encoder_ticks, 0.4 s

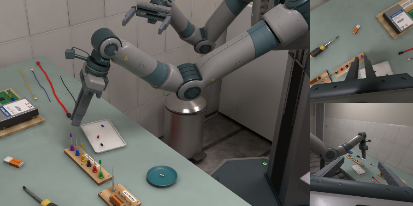R joints 20 22 -10 127 -101 60 -33, 556 -43 263, 38 92 -7, 92 -37 12, 128. L joints 52 -3 20 82 -16 -106 167, 788 356 123, 40 6 -92, 16 -99 0, 20. Torso joints 718. Camera 668 1454 828, -9 -85 -51, -99 10 1
2278,2301,1930,3496,898,2735,1676,128,2634,2018,2275,2986,1871,836,3948,20,718

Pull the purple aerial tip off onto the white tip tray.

2277,2301,1930,3496,898,2735,1675,128,2637,1994,2327,2936,1833,903,3919,20,719
